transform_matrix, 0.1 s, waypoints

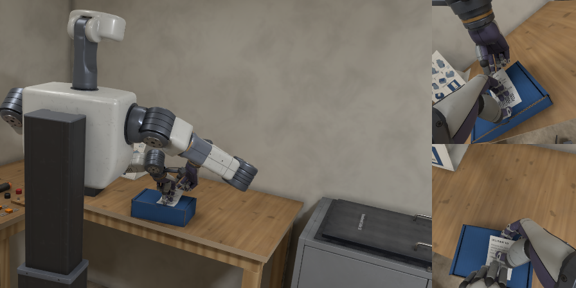R 517 -175 959, -41 55 -72, 79 -18 -59, 25, tips 15 28 124, 24 68 126, 6 67 126, -10 40 67, -21 39 59. L 440 -169 936, 5 -1 -100, -99 9 -5, 22, tips 15 -29 125, 24 -69 126, 6 -64 126, -10 -40 66, -21 -39 59. Base. Camera -1173 -608 1630, 95 16 -26, 19 -98 10
right matrix: 0.453 0.790 -0.413 0.517 0.815 -0.178 0.552 -0.175 0.362 -0.586 -0.725 0.959; gripper: 0.025; thumb: 0.015 0.028 0.124; index: 0.024 0.068 0.126; middle: 0.006 0.067 0.126; ring: -0.010 0.040 0.067; little: -0.021 0.039 0.059
left matrix: -0.095 -0.994 0.049 0.440 -0.995 0.094 -0.009 -0.169 0.004 -0.050 -0.999 0.936; gripper: 0.022; thumb: 0.015 -0.029 0.125; index: 0.024 -0.069 0.126; middle: 0.006 -0.064 0.126; ring: -0.010 -0.040 0.066; little: -0.021 -0.039 0.059
base: 0.000 0.000 0.000

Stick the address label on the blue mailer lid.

right matrix: 0.451 0.787 -0.420 0.511 0.817 -0.174 0.550 -0.175 0.360 -0.591 -0.722 0.960; gripper: 0.026; thumb: 0.015 0.025 0.125; index: 0.024 0.066 0.125; middle: 0.006 0.067 0.125; ring: -0.010 0.040 0.066; little: -0.021 0.039 0.060
left matrix: -0.096 -0.995 0.036 0.439 -0.995 0.096 -0.008 -0.169 0.005 -0.036 -0.999 0.931; gripper: 0.019; index: 0.023 -0.062 0.125; middle: 0.006 -0.065 0.125; ring: -0.010 -0.040 0.065
